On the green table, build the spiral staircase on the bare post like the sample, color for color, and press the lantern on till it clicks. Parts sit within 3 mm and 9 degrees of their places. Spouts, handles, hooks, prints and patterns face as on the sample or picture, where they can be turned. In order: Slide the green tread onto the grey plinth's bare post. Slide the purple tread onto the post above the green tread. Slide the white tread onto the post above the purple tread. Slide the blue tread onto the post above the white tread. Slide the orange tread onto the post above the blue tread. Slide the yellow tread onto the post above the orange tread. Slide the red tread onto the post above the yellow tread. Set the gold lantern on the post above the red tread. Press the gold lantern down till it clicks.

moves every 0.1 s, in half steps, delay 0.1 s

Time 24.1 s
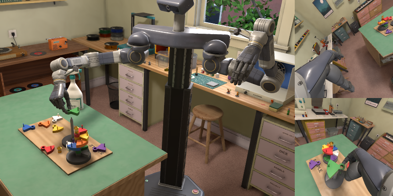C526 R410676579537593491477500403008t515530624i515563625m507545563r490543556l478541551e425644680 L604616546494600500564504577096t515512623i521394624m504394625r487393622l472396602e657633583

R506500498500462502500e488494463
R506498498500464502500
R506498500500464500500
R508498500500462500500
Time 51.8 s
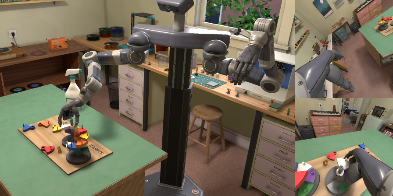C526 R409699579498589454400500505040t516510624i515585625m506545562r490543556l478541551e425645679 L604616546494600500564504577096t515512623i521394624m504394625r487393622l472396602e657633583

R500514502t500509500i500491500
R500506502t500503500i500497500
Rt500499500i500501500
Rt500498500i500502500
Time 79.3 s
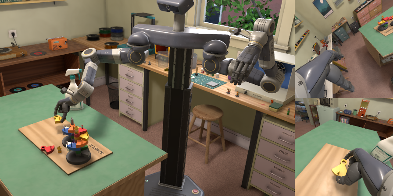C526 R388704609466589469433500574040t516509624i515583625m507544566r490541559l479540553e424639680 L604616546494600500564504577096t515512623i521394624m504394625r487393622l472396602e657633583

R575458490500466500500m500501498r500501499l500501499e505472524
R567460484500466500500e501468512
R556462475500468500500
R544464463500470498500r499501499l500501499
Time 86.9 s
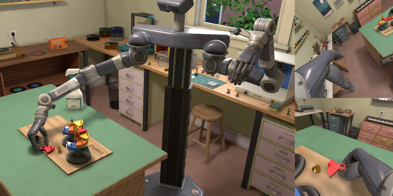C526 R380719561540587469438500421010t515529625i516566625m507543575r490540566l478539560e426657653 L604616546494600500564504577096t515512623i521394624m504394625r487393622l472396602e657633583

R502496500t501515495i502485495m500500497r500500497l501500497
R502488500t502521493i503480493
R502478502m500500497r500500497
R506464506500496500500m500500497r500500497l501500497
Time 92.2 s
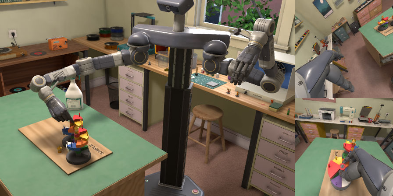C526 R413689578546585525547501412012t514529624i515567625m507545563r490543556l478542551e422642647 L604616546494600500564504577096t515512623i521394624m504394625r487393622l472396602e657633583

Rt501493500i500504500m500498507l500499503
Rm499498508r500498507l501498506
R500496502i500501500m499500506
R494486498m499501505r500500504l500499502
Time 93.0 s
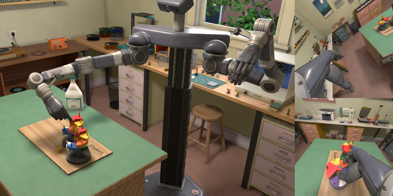C526 R410683576546585525547501412022t515521624i515573625m506543573r490541564l478540558e422639643 L604616546494600500564504577096t515512623i521394624m504394625r487393622l472396602e657633583

R477474485500510502500r500499501l501500501
R479502485500516502500
R481526483498524502500t500503500i500497500
R481544479498532502500t500505500i500495500e497518518
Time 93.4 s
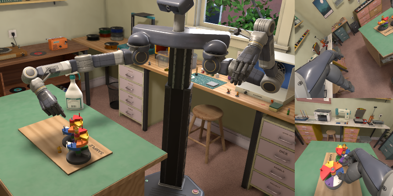C526 R404678572547586521540500409022t515521624i515573625m506544574r490540566l479540559e423634636 L604616546494600500564504577096t515512623i521394624m504394625r487393622l472396602e657633583

R479550477500534504500t500502500i500497500
R479552475500536504500t500506499i500494499m500500499
R477552475498538504500t500499500i500501500m500500501
R479552475498536504500i500501500
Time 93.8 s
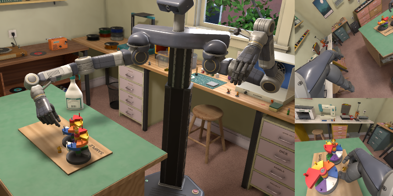C526 R400689566549587509516501401017t515525624i515569625m506544574r490540566l479540559e422639640 L604616546494600500564504577096t515512623i521394624m504394625r487393622l472396602e657633583

R481550477500536504500m500500501
R483546477500532504500
R487542481500526502500
R495536488500518502500
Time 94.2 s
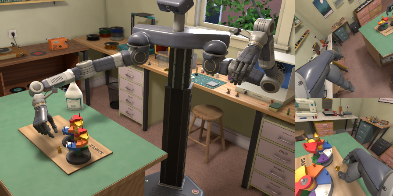C526 R395700560547588495490500401018t515524624i515570625m506544575r490540566l479540559e423646644 L604616546494600500564504577096t515512623i521394624m504394625r487393622l472396602e657633583

R502528492498510502500
R506518498
R506508500500502500500
R504502500
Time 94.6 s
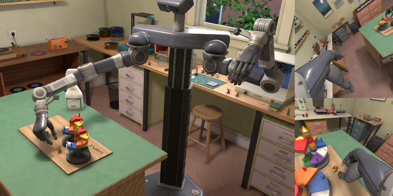C526 R395707557546588491481500402018t515524624i515570625m506544575r490540566l479540559e424650645 L604616546494600500564504577096t515512623i521394624m504394625r487393622l472396602e657633583

R504500502
hold
hold
R506506500
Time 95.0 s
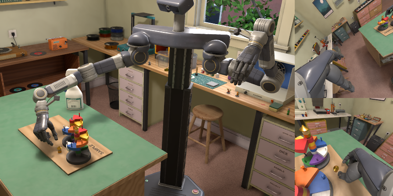C526 R395707557546588491480500402018t515524624i515570625m506544575r490540566l479540559e424651645 L604616546494600500564504577096t515512623i521394624m504394625r487393622l472396602e657633583

R510514499e502502498
R518528499e504508500
R522540497500500502500
R522540497
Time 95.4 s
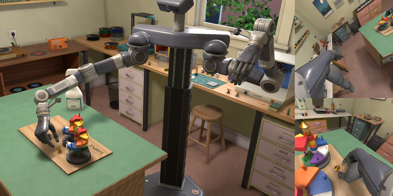C526 R397711557546588491480500402018t515524624i515570625m506544575r490540566l479540559e425652646 L604616546494600500564504577096t515512623i521394624m504394625r487393622l472396602e657633583

R518530499t500504500i500497500
R512518501
R506508500t500504500i500496500
Rt500504500i500496500
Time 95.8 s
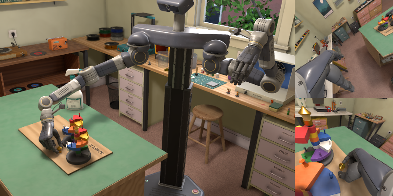C526 R401718556546588491480500402015t515526624i516568625m506543575r490540566l479540559e426656646 L604616546494600500564504577096t515512623i521394624m504394625r487393622l472396602e657633583

hold
Rt500503500i500496500
Rt500503500i500496500
Rt500503500i500496500
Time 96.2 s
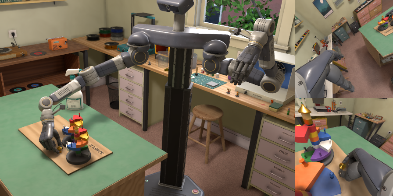C526 R401719556546588491480500402009t515530624i516564625m506543575r490540566l479540559e426656646 L604616546494600500564504577096t515512623i521394624m504394625r487393622l472396602e657633583

Rt500503500i500496500
Rt500503500i500496500
Rt500502499i500497499m500500499
Rt500507498i501493498m500500497r500501498l500500499
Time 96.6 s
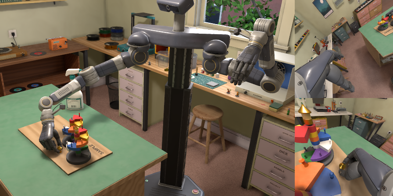C526 R401719556546588491480500402005t515532624i516561626m506543575r490540566l479540559e426656646 L604616546494600500564504577096t515512623i521394624m504394625r487393622l472396602e657633583

Rt501511496i502490496r500500497l500500497
Rm500500497
R502496502t501511497i502490497m500500497r500500497
R502486502i501490497m500500497r500500497l501501498
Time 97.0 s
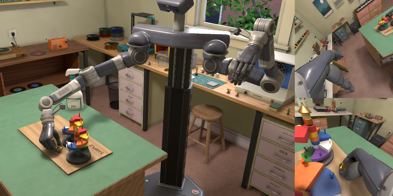C526 R401719556546588491480500402003t515533624i516560625m506544572r490540563l479540557e426656646 L604616546494600500564504577096t515512623i521394624m504394625r487393622l472396602e657633583

R500472502m500500497l501501498
R500448504m500500497r500500497l501501498
R502424506500502500500m500500497l500500498e482464527
R506406508500506500500e480454537
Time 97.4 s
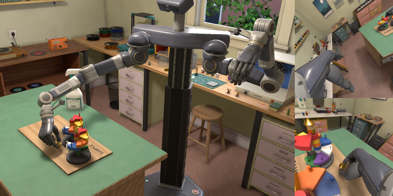C526 R401710556546588491480500402003t515533624i516560625m506544568r490540560l479541554e425654648 L604616546494600500564504577096t515512623i521394624m504394625r487393622l472396602e657633583

R507396510500508500500m500500497r500501497l500500498e484452541
R507394514500510500500e486448541
R511400519500514498500e489448545
R515416523500514498500m500501498r499501499l500501499e495454548
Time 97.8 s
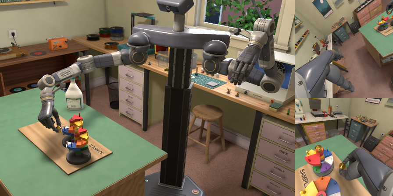C526 R402688558544589487473500404003t515533624i516560625m506544565r490541557l479541552e421643658 L604616546494600500564504577096t515512623i521394624m504394625r487393622l472396602e657633583

R516438529500514500500
R522466539500514500500
R527486552500516498500r500502499
R534496566498518498500e521492585
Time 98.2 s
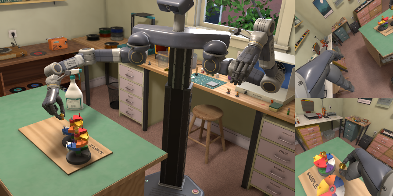C526 R406677565543589483462500408004t515533624i516560625m506545563r490542556l478542551e421635670 L604616546494600500564504577096t515512623i521394624m504394625r487393622l472396602e657633583

R538502570498518500500e527488588
R531508554500512500500
R520514531500506500500
R509516513
